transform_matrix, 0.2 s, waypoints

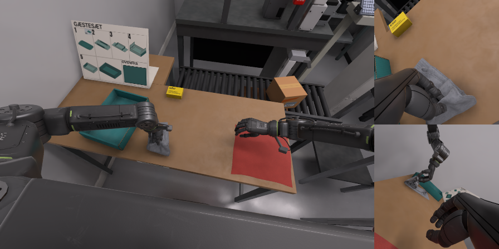R 455 -169 882, 6 46 -89, 13 88 46, 12, tips 12 27 104, 18 51 105, 3 51 105, -11 52 102, -23 54 91. L 381 171 861, -48 -2 -88, -88 -4 48, 3, tips 13 -30 105, 18 -44 106, 3 -45 105, -11 -38 102, -23 -40 92. Base. Head 8 59. Camera 121 10 1472, 51 7 -86, 14 -99 0
right matrix: -0.990 0.129 0.063 0.455 0.143 0.876 0.460 -0.169 0.004 0.464 -0.886 0.882; gripper: 0.012; thumb: 0.012 0.027 0.104; index: 0.018 0.051 0.105; middle: 0.003 0.051 0.105; ring: -0.011 0.052 0.102; little: -0.023 0.054 0.091
left matrix: 0.050 -0.876 -0.479 0.381 -0.999 -0.043 -0.025 0.171 0.001 0.480 -0.877 0.861; gripper: 0.003; thumb: 0.013 -0.030 0.105; index: 0.018 -0.044 0.106; middle: 0.003 -0.045 0.105; ring: -0.011 -0.038 0.102; little: -0.023 -0.040 0.092
base: 0.000 0.000 0.000
head: 0.145 1.027

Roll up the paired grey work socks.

right matrix: -0.990 0.129 0.063 0.455 0.143 0.876 0.461 -0.169 0.004 0.465 -0.885 0.882; thumb: 0.012 0.027 0.105; index: 0.018 0.052 0.105; middle: 0.003 0.051 0.106
left matrix: 0.050 -0.789 -0.612 0.383 -0.999 -0.041 -0.029 0.171 -0.002 0.613 -0.790 0.864; gripper: 0.000; thumb: 0.013 -0.032 0.104; index: 0.018 -0.043 0.105; ring: -0.011 -0.039 0.102
